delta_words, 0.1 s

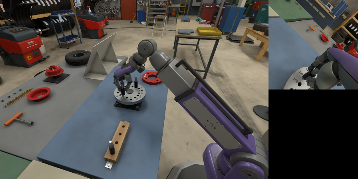R -60 377 530, 0 100 0, -99 0 15, 12, tips 14 33 122, 23 60 122, 6 60 123, -8 29 64, -17 30 57. Camera 492, -1 59 81, 100 1 0

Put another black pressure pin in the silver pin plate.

R left 1 down 7 close 12t500508497i500498499m500493497r500500498l501500502
